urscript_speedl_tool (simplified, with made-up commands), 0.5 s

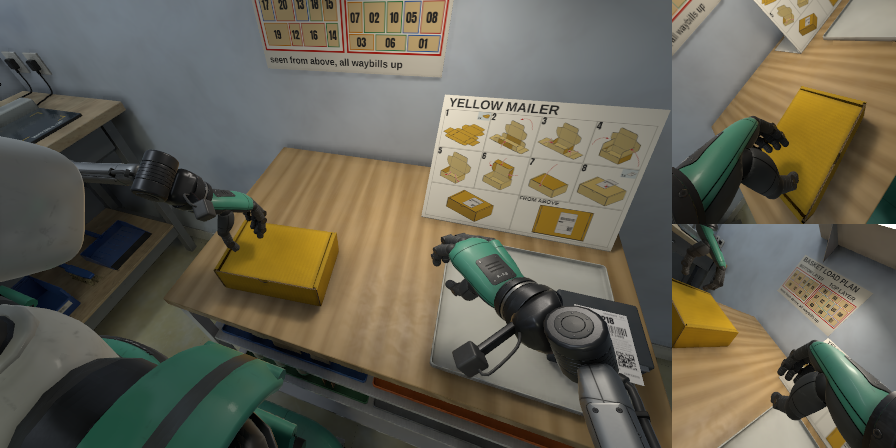R 144 447 288, -12 88 46, -29 -48 83, 26, tips 15 26 124, 21 67 125, 4 67 125, -13 68 122, -27 70 109. L -234 479 415, -6 99 -13, -68 -14 -72, 43, tips 15 -21 124, 21 -77 125, 4 -80 125, -12 -83 122, -28 -85 109. Base. Camera 1392, -7 73 68, 100 9 0

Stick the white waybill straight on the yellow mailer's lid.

right: speedl(in_tool([-0.111, -0.121, -0.060, -0.05, -0.49, 0.42]), a=5)
right: rq_move(185)
right: set_thumb([0.000, 0.000, 0.000])
right: set_index([0.000, 0.000, 0.000])
right: set_middle([0.000, 0.000, 0.000])
right: set_ring([0.000, 0.000, 0.000])
right: set_little([0.000, 0.000, 0.000])
left: speedl(in_tool([-0.094, 0.015, -0.013, -0.03, -0.03, 0.67]), a=5)
left: rq_move(108)
left: set_thumb([0.000, 0.000, 0.000])
left: set_index([0.000, 0.000, 0.000])
left: set_middle([0.000, 0.000, 0.000])
left: set_ring([0.000, 0.000, 0.000])
left: set_little([0.000, 0.000, 0.000])
set_base([0.000, 0.000, 0.000])
